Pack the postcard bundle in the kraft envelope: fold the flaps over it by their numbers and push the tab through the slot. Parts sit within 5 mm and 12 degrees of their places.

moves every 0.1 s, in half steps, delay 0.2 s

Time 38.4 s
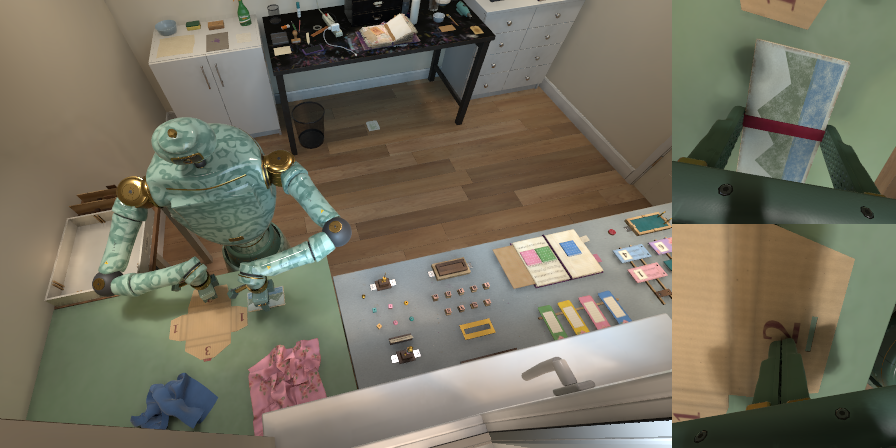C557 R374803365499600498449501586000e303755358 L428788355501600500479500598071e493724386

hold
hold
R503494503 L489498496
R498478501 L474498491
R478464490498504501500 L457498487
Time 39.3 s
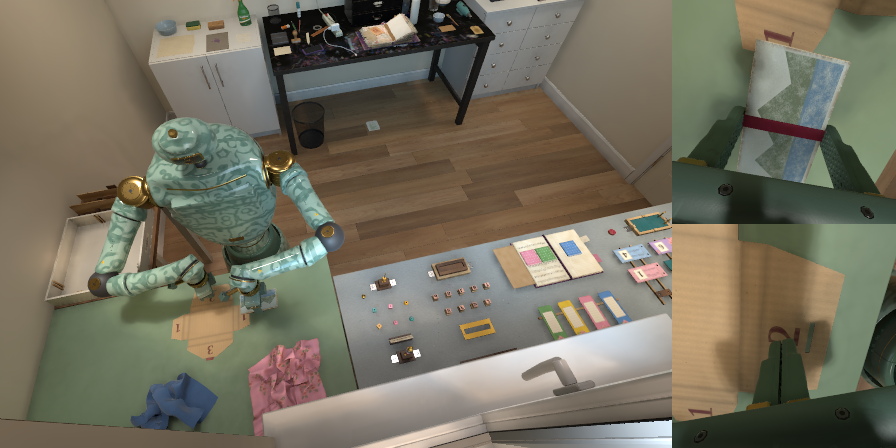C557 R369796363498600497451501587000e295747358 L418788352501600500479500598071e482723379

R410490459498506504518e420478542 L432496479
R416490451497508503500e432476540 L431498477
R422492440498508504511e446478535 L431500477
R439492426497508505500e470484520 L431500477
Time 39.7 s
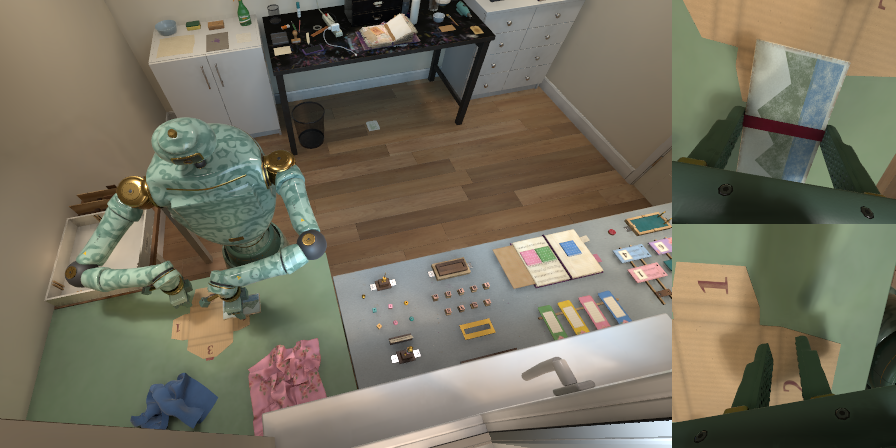C557 R349793354496600496456501590023e279743366 L404788347501600500479500598071e468723373

R459494414495508504510 L431500477
R484496411497506503500 L434506478
R504496412498506504510 L435510476498502501500
R513496429495508504500 L448516482
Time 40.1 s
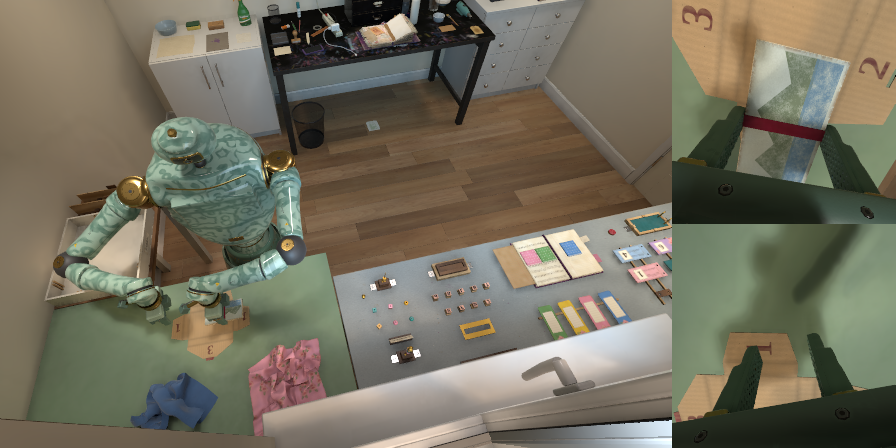C557 R338792337493600495461502592044e276740367 L388788342501600500479500598071e452724370

R513496444495508504500 L461520488
R510498462495508504500 L475518492498500501500
R508498475495506504500 L485514495
R502498487497504503500
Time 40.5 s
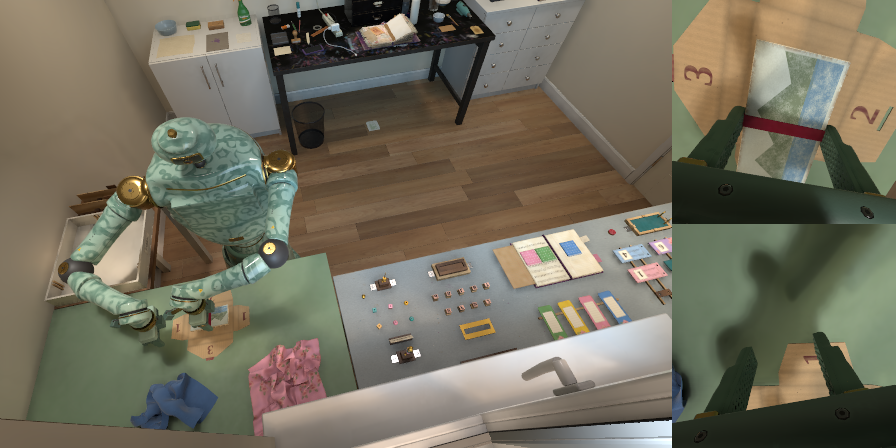C557 R340791322490599494466502594054e283741362 L378792338501600500480500598071e442728370

L498500501
R501500502
hold
hold
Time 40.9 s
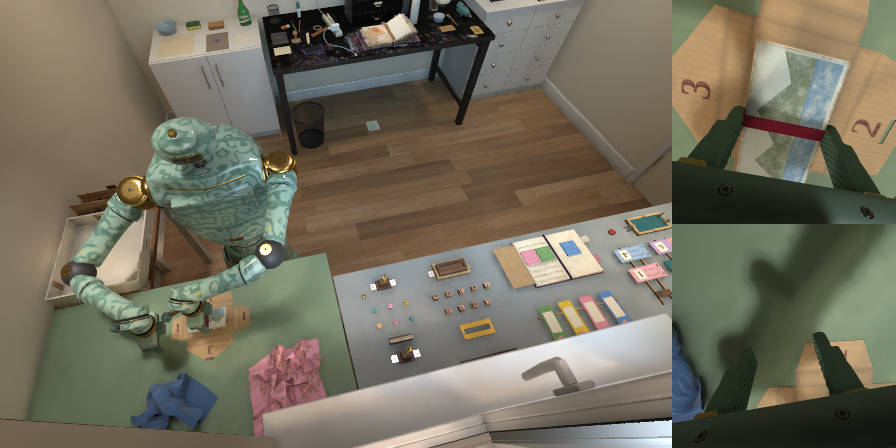C557 R340791320488599493469503595054e285741361 L377793338500600500480500598071e441729370

hold
hold
L500498503
hold
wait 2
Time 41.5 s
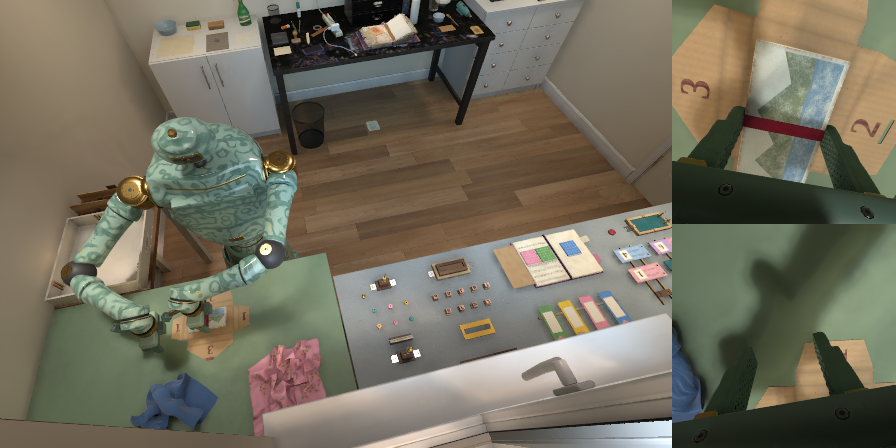C557 R340792320488599493469503595054e285741361 L377793338500600500480500598071e441728370

L498508501
L497518503500502500500
L497526503
L498528501500502500500
L500524503
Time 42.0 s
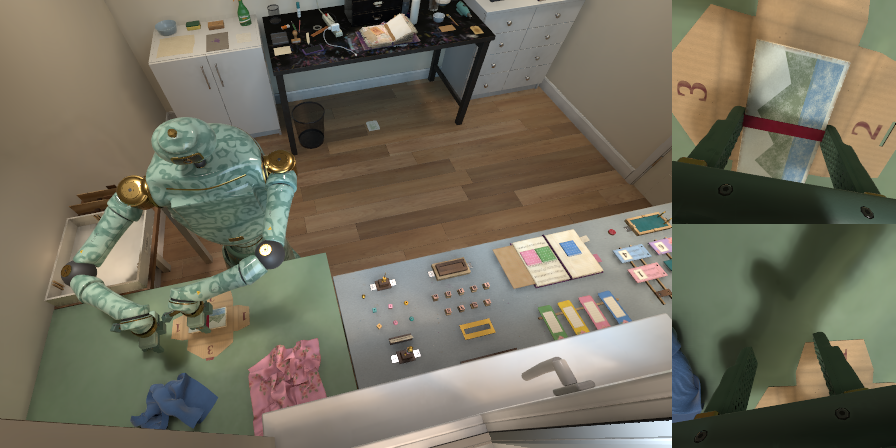C557 R340792320488599493469503595054e285741361 L376796338500600500481500598071e440731371

L500518503500502500500
L501512502
L500506500500500500517
L500504500
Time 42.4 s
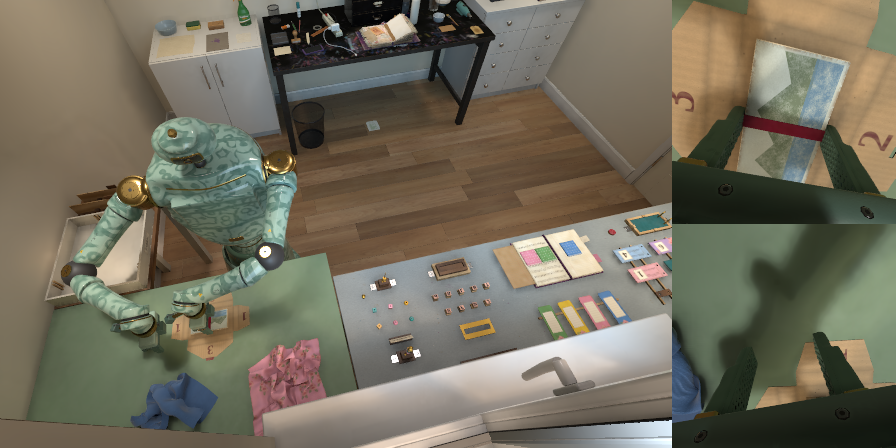C557 R340792320488599493469503595054e285741361 L376801338500600500482500598071e439734371

hold
hold
hold
hold
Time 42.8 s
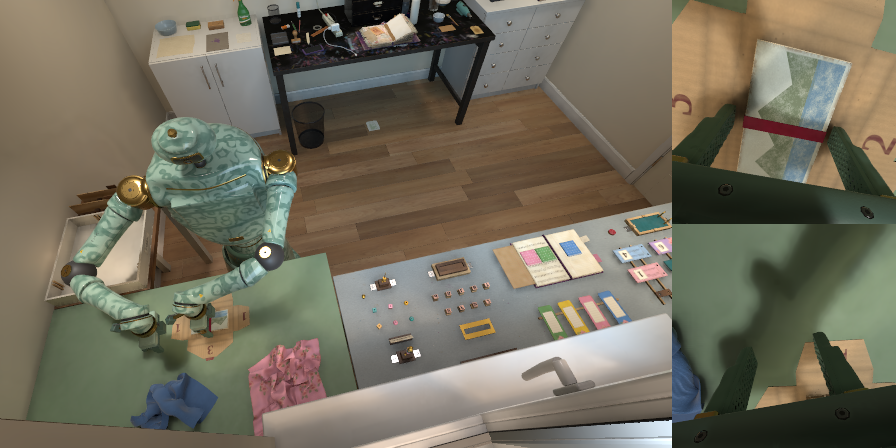C557 R340792320488599493469503595054e285741361 L376802338500600500482500598088e439734371

Re497492497
Re495474494
Re492460491
Re494454490
Re495454491
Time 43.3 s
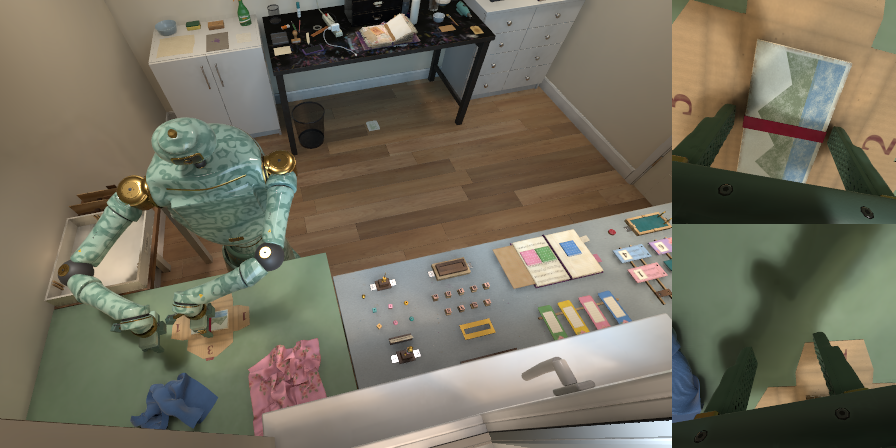C557 R340792320488599493469503595054e284736360 L376802338500600500482500598088e439734371

Re498454491
Re499462493
hold
hold
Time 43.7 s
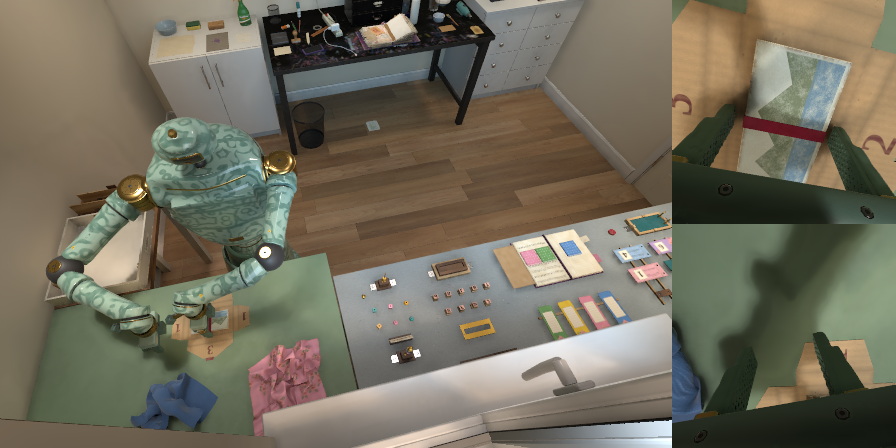C557 R340792320488599493469503595054e283727358 L376802338500600500482500598088e439734371

hold
R500502500 L501480502
R500506500 L505462503
R500512503 L529456507500502503500
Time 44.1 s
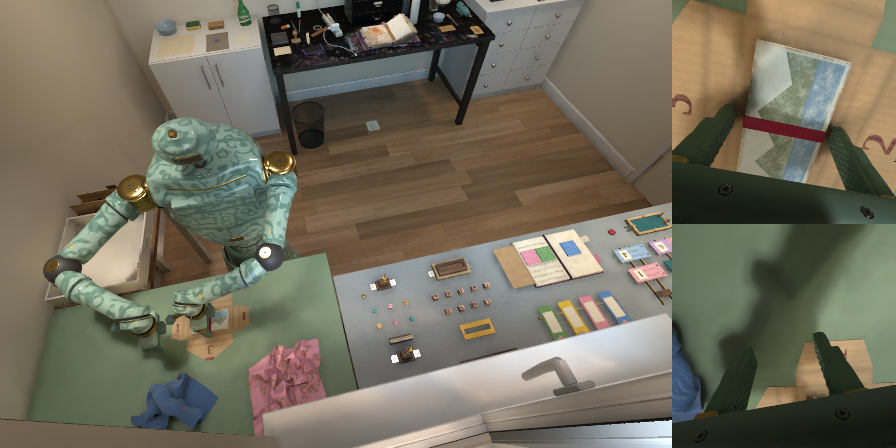C557 R340792320488599493469503595054e283726358 L376801338500600500482500598088e440733371

R500516503 L559462513500504506495
R500522500 L580478516501508510500
R500526500 L585496517500512516479
R501528502502500499500 L571516516501516520500
